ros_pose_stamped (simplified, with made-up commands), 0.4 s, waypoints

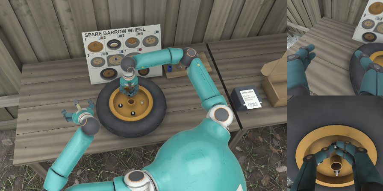R 520 -50 85, 0 1 -100, -49 -87 -1, 3, tips 0 -10 145, 12 11 146, -12 8 146. L 543 229 199, 81 -11 -58, -14 -99 -1, 105, tips 0 62 145, 12 -60 147, -12 -60 147. Base. Camera -115 394 1246, 42 -36 -84, -64 -77 1
right_pose: {position: {x: 0.5202, y: -0.0502, z: 0.0848}, orientation: {x: -0.967, y: 0.253, z: 0.001, w: 0.003}}
right_gripper: {position: 0.0029}
right_thumb: {thumb_x: 0.0000, thumb_y: -0.0103, thumb_z: 0.1446}
right_index: {index_x: 0.0115, index_y: 0.0111, index_z: 0.1461}
right_middle: {middle_x: -0.0115, middle_y: 0.0084, middle_z: 0.1457}
left_pose: {position: {x: 0.5433, y: 0.2291, z: 0.1993}, orientation: {x: 0.887, y: -0.066, z: 0.457, w: 0.029}}
left_gripper: {position: 0.1045}
left_thumb: {thumb_x: 0.0000, thumb_y: 0.0616, thumb_z: 0.1455}
left_index: {index_x: 0.0115, index_y: -0.0600, index_z: 0.1468}
left_middle: {middle_x: -0.0115, middle_y: -0.0601, middle_z: 0.1466}
base: {forward: 0.0000, left: 0.0000, turn_left: 0.000}

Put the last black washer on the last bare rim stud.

right_pose: {position: {x: 0.5186, y: -0.0690, z: 0.1211}, orientation: {x: -0.956, y: 0.294, z: 0.002, w: 0.002}}
right_gripper: {position: 0.0175}
right_thumb: {thumb_x: 0.0000, thumb_y: -0.0176, thumb_z: 0.1452}
right_index: {index_x: 0.0115, index_y: 0.0164, index_z: 0.1466}
right_middle: {middle_x: -0.0115, middle_y: 0.0170, middle_z: 0.1464}
left_pose: {position: {x: 0.5433, y: 0.2288, z: 0.1993}, orientation: {x: 0.887, y: -0.066, z: 0.457, w: 0.029}}
left_thumb: {thumb_x: 0.0000, thumb_y: 0.0618, thumb_z: 0.1450}
left_index: {index_x: 0.0115, index_y: -0.0606, index_z: 0.1467}
left_middle: {middle_x: -0.0115, middle_y: -0.0599, middle_z: 0.1467}
base: {forward: -0.0001, left: 0.0000, turn_left: 0.000}
